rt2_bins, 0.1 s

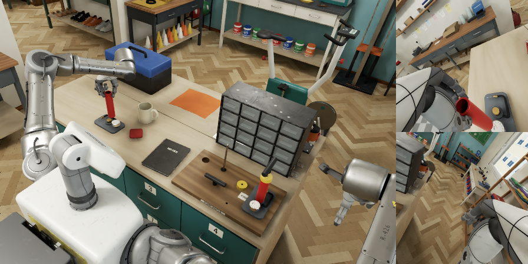R 463 -579 363, 0 1 -100, 93 -36 -1, 104, tips 9 -10 133, 25 112 135, 7 113 135, -11 113 131. L 615 526 225, 0 0 -100, 42 -91 0, 27, tips 15 -29 134, 26 -73 136, 6 -71 135, -11 -47 60. Base. Camera -200 -466 1026, 67 39 -64, 54 -84 6

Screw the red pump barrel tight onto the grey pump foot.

0 128 128 128 128 128 128 0 128 128 128 128 128 128 128 128 128 128 128 128 126 140 124 128 128 136 226 128 128 128 128 128 128 128 128 128 128 128 128 128 128 128
